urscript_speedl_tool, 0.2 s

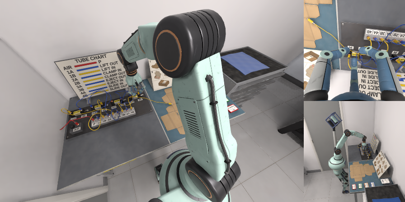R -100 501 456, 6 100 0, -100 6 6, 28, tips 0 -22 147, 19 11 146, -19 11 147. Base. Head -20 53. Camera 709, 0 80 60, 100 0 0

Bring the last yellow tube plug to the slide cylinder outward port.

speedl(in_tool([-0.119, -0.217, 0.027, 0.89, -0.07, -0.32]), a=5)
rq_move(205)
set_thumb([0.000, 0.000, 0.000])
set_index([0.000, 0.000, 0.000])
set_middle([0.000, 0.000, 0.000])
set_base([0.000, 0.000, 0.00])
set_head([0.00, 0.00])
